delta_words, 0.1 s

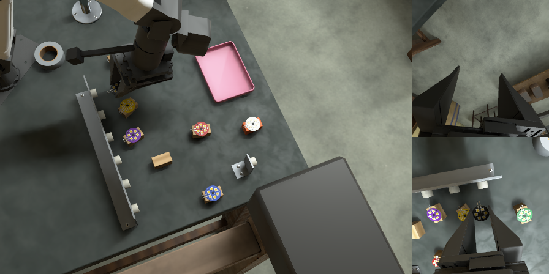R -123 873 426, -24 97 -10, -41 -1 91, 29. L 215 803 826, -5 100 1, 41 1 91, 75. Camera 1717, 6 94 35, 100 -6 0

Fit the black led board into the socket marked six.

R left 15 down 9 away 5 cw 1 close 10
